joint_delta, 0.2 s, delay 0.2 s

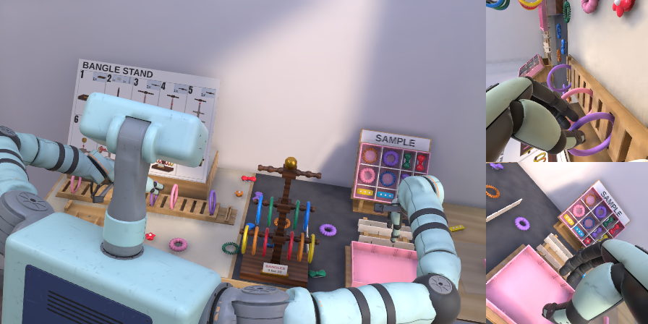R joints 75 74 -52 79 103 -68 25, 654 -358 934, 0 0 -100, 96 28 0, 38, tips 12 14 104, 18 65 106, 3 65 105. L joints 78 73 -93 83 9 11 19, 659 303 799, 71 8 -70, -19 98 -9, 12, tips 12 -28 105, 18 -52 106, 3 -52 105. Torso joints 171. Base. Camera -542 -430 1801, 79 31 -53, 41 -91 9

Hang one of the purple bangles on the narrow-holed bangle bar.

R500499500499500500500501t500500500i500500500m500500500 L499498501498500500500488t500495500i500507500m500506500 B500500500
